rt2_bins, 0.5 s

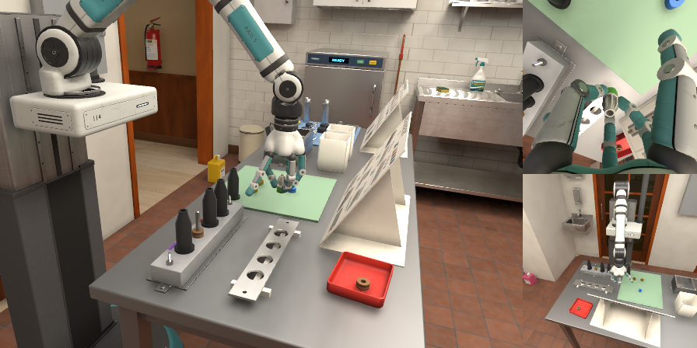R 594 108 959, -1 -1 -100, 97 -23 0, 20, tips 0 -19 146, 98 -32 141, 11 15 147, -10 13 147, -101 -33 139. Base. Camera 837 -796 1348, -29 89 -36, 94 33 4

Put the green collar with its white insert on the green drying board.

0 151 168 80 128 127 124 247 128 128 128 128 128 128 128 128 128 128 128 128 128 128 128 128 128 128
